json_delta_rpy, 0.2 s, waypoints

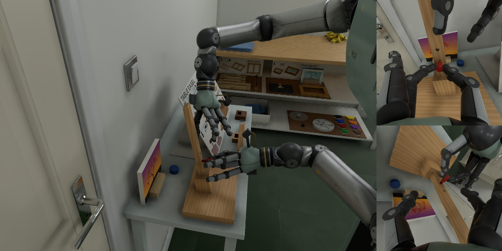R 496 -60 200, -9 55 -83, -60 63 49, 89, tips 0 -54 145, 23 102 129, 0 52 147, -23 102 129. L 461 -7 145, 97 3 -22, -3 -96 -26, 9, tips 0 15 144, 23 -84 143, 0 -12 146, -23 -82 144. Base. Camera 409 691 727, 16 -83 -54, -98 -19 0

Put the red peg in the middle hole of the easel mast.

{"right": {"position": {"x": 0.1, "y": 0.0, "z": 0.0}, "thumb": {"thumb_x": 0.0, "thumb_y": -0.4, "thumb_z": 0.0}, "index": {"index_x": 0.0, "index_y": -0.7, "index_z": 0.5}, "middle": {"middle_x": 0.0, "middle_y": 0.4, "middle_z": 0.0}}, "left": {"position": {"x": 4.1, "y": -0.4, "z": -0.8}, "grip": 0.00, "thumb": {"thumb_x": 0.0, "thumb_y": -7.7, "thumb_z": -2.7}, "index": {"index_x": 0.0, "index_y": -4.4, "index_z": -3.0}, "middle": {"middle_x": 0.0, "middle_y": 12.9, "middle_z": -5.1}, "ring": {"ring_x": 0.0, "ring_y": 0.2, "ring_z": 0.1}}, "base": {"forward": -0.1, "left": -0.1, "turn_left": 0.0}}
